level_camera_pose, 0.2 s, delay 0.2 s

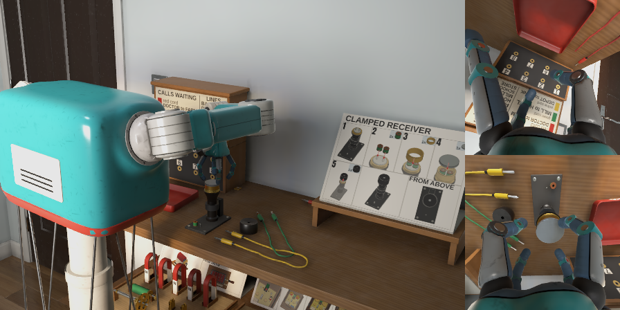R -44 635 1675, -1 100 0, -18 0 98, 66, tips 0 -39 123, 40 0 123, 0 40 123, -40 0 123. L -290 596 1839, 43 75 51, -67 64 -37, 36, tips 0 25 123, 95 0 110, 0 -25 123, -95 0 110. Base. Camera 800, 0 32 95, 100 -1 0
R489659669499600500482500598066t500500500i500500500m500500500r500500500 L427649710543575551433564463036t500500500i500500500m500500500r500500500 B500500500

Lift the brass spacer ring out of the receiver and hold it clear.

R486659670499600500475500597066r499500500 L427649710543575551433564463037i502500498m500499499r498500498
